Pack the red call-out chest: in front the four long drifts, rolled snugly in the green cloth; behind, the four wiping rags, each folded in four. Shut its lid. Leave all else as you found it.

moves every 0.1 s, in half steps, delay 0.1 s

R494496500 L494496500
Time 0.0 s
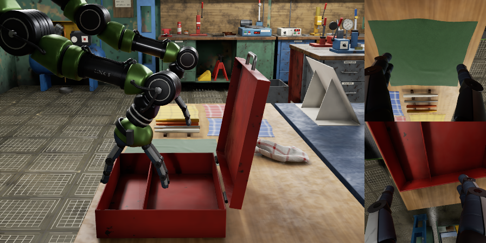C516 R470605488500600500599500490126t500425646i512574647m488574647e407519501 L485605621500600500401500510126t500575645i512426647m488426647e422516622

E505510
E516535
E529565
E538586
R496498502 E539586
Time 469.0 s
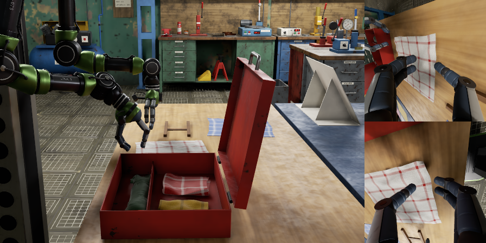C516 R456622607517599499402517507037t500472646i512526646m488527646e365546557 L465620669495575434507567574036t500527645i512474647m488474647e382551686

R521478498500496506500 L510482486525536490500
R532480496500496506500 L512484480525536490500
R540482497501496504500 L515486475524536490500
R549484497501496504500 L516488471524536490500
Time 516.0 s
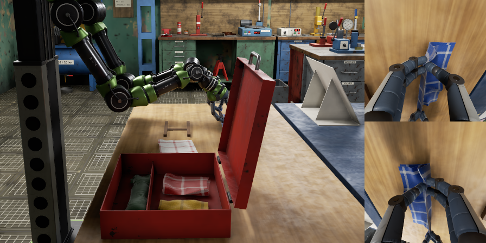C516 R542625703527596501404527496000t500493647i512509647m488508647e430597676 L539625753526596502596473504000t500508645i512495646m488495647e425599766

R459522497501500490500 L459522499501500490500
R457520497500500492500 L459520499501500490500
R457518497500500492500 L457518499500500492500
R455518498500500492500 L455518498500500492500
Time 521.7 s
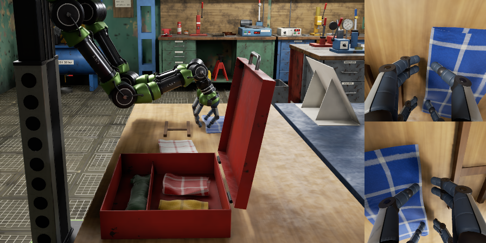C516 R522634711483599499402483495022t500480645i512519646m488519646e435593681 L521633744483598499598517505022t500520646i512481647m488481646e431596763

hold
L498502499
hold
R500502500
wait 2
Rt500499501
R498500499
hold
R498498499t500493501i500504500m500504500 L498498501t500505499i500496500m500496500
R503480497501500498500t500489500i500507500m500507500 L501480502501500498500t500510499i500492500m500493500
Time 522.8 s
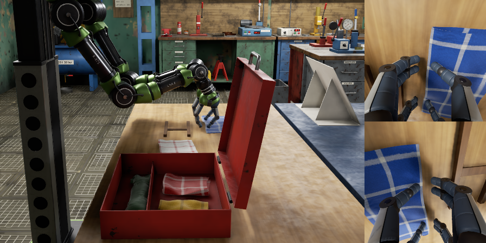C516 R522634711483599499402483495021t500481645i512519646m488519646e435593681 L520634744483599499598517505022t500520646i512481647m488480646e431596763

R508460492502502494500t500488500 L505458505500498492500t500511499i500493500
R509438482501506488500 L511438505501494488500t500507500
R502426469500514484500t500499500 L512430503502486484500t500501501
R487428451498524483500t500503500 L513436499502476484500t500498501
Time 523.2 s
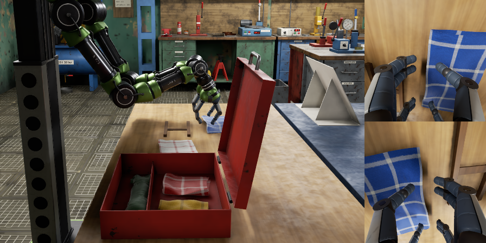C516 R524628709487599500401487497040t500469646i512526646m488526646e435593680 L522628745487599499599513507039t500530645i512474647m488474646e431596763

R475434431498534485500 L511444497504466485500
R466448414497540487500 L510458492504462486500
R462458403497542489500 L511468491503458488500t500499500
R461474402498542491500 L511480489503458490500
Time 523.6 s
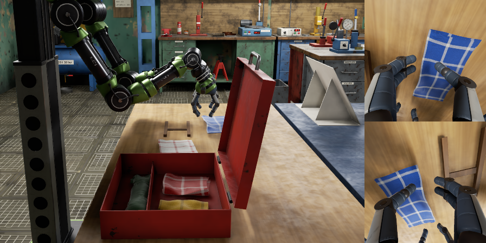C516 R520618698496600500401496515037t500472646i512526646m488526646e431596677 L524619744496600499597504524037t500528645i512474647m488474646e432595761

R462484405498542493500 L511488489502456492500
R463492409499542496500 L514494487502456494500
R464496411499542498500 L514496485501456496500
R466500414498544499500 L515498481501456498500
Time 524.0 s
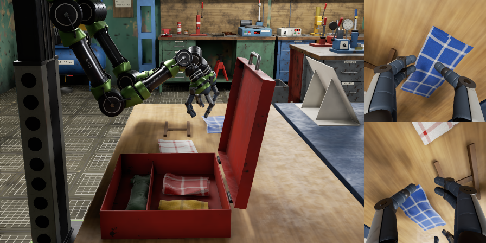C516 R515615683500600500407500538037t500472646i512526646m488526646e425599672 L526617742500600500588500547037t500528645i512474647m488474646e434594759

R468500412498544499500 L515500481502456501500
R468502414500544500500 L518498480500456500500
R467502416500542500500 L518498478500456500500
R466502418499542502500 L518498478500456500500
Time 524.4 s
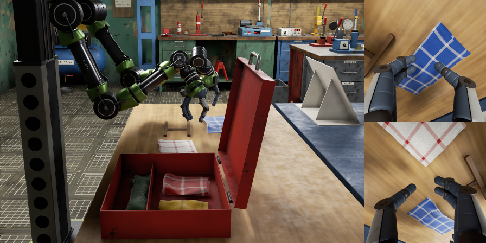C516 R510615669501600500419500559037t500472646i512526646m488526646e421601668 L529617739500600500574500567037t500528645i512474647m488474646e439590755

R468502421499542502500 L516498480500456500500
R471502426498544499500 L516498480500456500500
R470504429498544499500 L515498481500456500500
R470506434498542499500 L515498481500456500500
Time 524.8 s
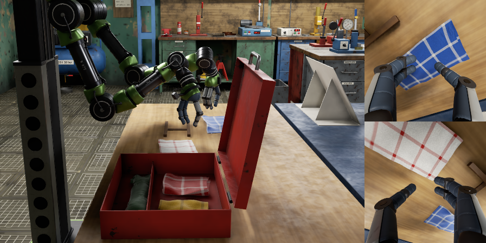C516 R505616656500600500436500577037t500472646i512526646m488526646e418602665 L532617735500600500555500583037t500528645i512474647m488474646e444585751

R472506436499540502500 L515502483500456500500
R473508439499540502500 L512504485500456500500
R472510443500540500500 L512508485500456500500
R474514445498540499500 L512510485500456500500
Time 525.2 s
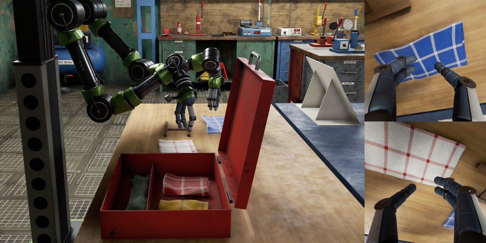C516 R501617646500600500455500589037t500472646i512526646m488526646e417603663 L535618732500600500533500594037t500528645i512474647m488474646e450579748

R473516447498538499500 L512512485500456500500
R474518449500538500500 L512514487500456500500
R475518454500538500500 L512516487500458500500
R479518463500534500500 L509514488500464500500
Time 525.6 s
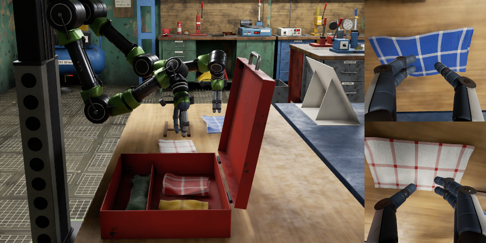C516 R497620637500600500475500597037t500472646i512526646m488526646e415603661 L538620730500600500509500600037t500528645i512474647m488474646e455573745

R483514472498526501500 L507510491500472500500
R490508485499516502500 L503506497500482500500
R494502492 L500502500
R496498499500504500500
